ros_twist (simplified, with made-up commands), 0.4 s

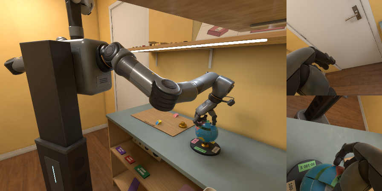R 280 -610 157, 29 -20 -94, -22 94 -27, 35, tips 16 11 125, 27 81 109, 6 44 74, -14 68 121. L 417 443 437, 0 -1 -100, -100 -1 0, 96, tips 17 13 122, 29 -106 123, 6 -107 125, -18 -107 121. Base. Camera -484 -598 495, 88 41 -25, 42 -91 -1

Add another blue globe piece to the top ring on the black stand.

right_twist: {linear: {x: -0.001, y: 0.010, z: -0.001}, angular: {x: 0.00, y: 0.00, z: 0.00}}
right_gripper: {position: 0.031}
right_thumb: {thumb_x: 0.003, thumb_y: 0.011, thumb_z: -0.002}
right_index: {index_x: 0.000, index_y: 0.000, index_z: 0.000}
right_middle: {middle_x: 0.000, middle_y: 0.000, middle_z: 0.000}
right_ring: {ring_x: 0.000, ring_y: 0.000, ring_z: 0.000}
left_twist: {linear: {x: 0.000, y: 0.000, z: 0.000}, angular: {x: 0.00, y: 0.00, z: 0.00}}
left_gripper: {position: 0.096}
left_thumb: {thumb_x: 0.000, thumb_y: 0.000, thumb_z: 0.000}
left_index: {index_x: 0.000, index_y: 0.000, index_z: 0.000}
left_middle: {middle_x: 0.000, middle_y: 0.000, middle_z: 0.000}
left_ring: {ring_x: 0.000, ring_y: 0.000, ring_z: 0.000}
cmd_vel: {linear: {x: 0.000, y: 0.000}, angular: {z: 0.000}}
